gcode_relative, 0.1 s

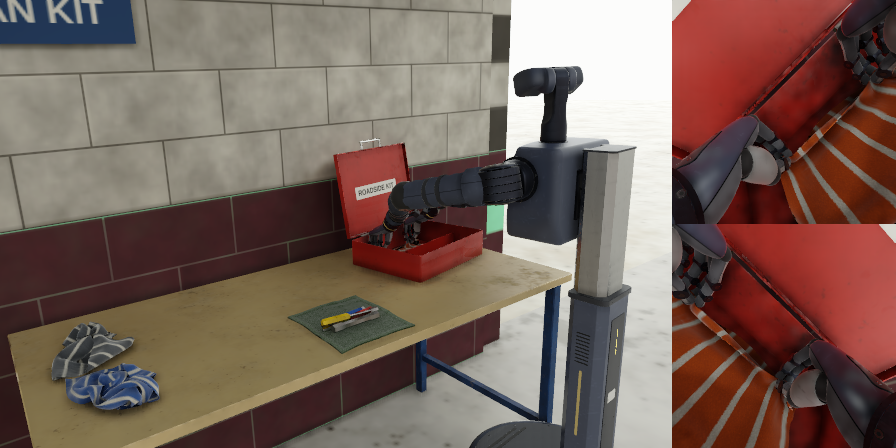R 743 -151 34, 10 3 -99, 96 27 10, 0, tips 15 46 122, 20 59 126, 4 55 125, -13 51 121, -28 53 109. L 727 31 36, 10 -1 -100, -99 11 -10, 0, tips 13 -45 122, 18 -56 126, 3 -57 126, -12 -50 121, -28 -51 109. Base. Camera -755 1467 697, 75 -61 -25, -64 -77 -4

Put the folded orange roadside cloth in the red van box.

T1 G91 G1 X0.0 Y0.0 Z0.0 A0.0 B0.0 C0.0 S11.8
T1 M100 (thumb) -0.7 -12.1 3.0
T1 M100 (index) -0.3 8.0 1.0
T1 M100 (middle) -0.1 4.3 1.1
T1 M100 (ring) 0.0 4.9 -0.1
T1 M100 (little) 0.0 3.9 0.0
T2 G91 G1 X0.0 Y0.0 Z0.0 A0.0 B0.0 C0.0 S11.2
T2 M100 (thumb) -0.3 12.0 2.1
T2 M100 (index) 1.3 -8.1 1.2
T2 M100 (middle) 0.1 -5.4 1.1
T2 M100 (ring) 0.0 -5.9 -0.1
T2 M100 (little) 0.7 -2.9 -0.7
